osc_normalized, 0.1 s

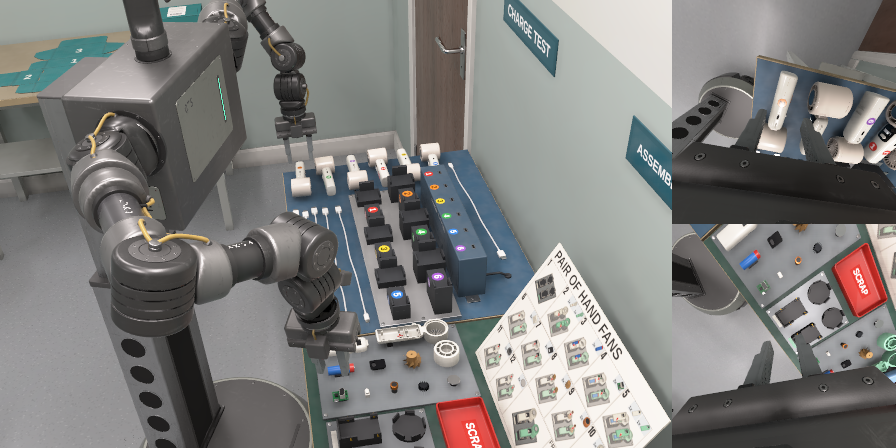R 444 -336 201, 6 12 -99, 100 -1 6, 32. L 122 540 71, 6 -9 -99, 94 35 2, 48. Base. Camera 718 -1147 1105, -24 78 -58, 97 24 -8

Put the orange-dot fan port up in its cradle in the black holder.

[0.000, 0.000, 0.000, 0.000, 0.000, 0.000, 0.43, -0.009, 0.005, -0.019, 0.012, 0.009, -0.015, 0.12, 0.000, 0.000, 0.000]
